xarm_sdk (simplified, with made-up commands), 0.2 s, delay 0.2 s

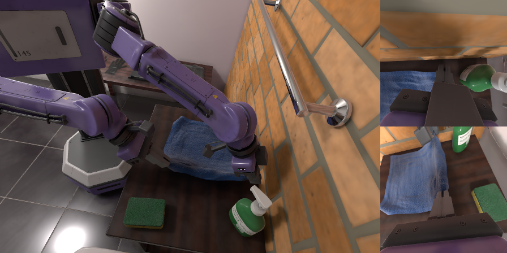R 576 280 861, 32 61 -72, 88 -47 0, 3. L 696 504 862, 36 41 -84, 76 -64 1, 3. Camera 823 219 1314, -58 29 -76, 34 94 10
right.set_servo_cartesian([575.9, 280.1, 860.6, -180.0, -44.0, 62.0])
right.set_gripper_position(32)
left.set_servo_cartesian([696.4, 504.0, 862.3, 179.3, -32.9, 50.2])
left.set_gripper_position(28)

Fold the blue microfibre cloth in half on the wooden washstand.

right.set_servo_cartesian([603.3, 260.9, 911.8, -179.8, -43.9, 62.1])
right.set_gripper_position(1)
left.set_servo_cartesian([723.3, 484.7, 914.8, 179.9, -32.8, 52.6])
left.set_gripper_position(2)
